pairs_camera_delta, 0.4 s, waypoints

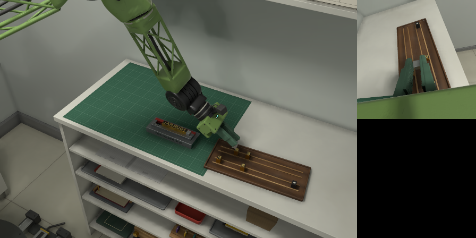R 192 79 1181, 73 67 12, -43 59 -68, 16. Base. Camera 924, 1 -76 -65

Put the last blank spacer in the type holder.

position x=-124 y=-51 z=+58 rotation rx=-0.5 ry=+1.1 rz=+1.2 grip=-16 | base forward=+0 left=+0 turn_left=+0.0
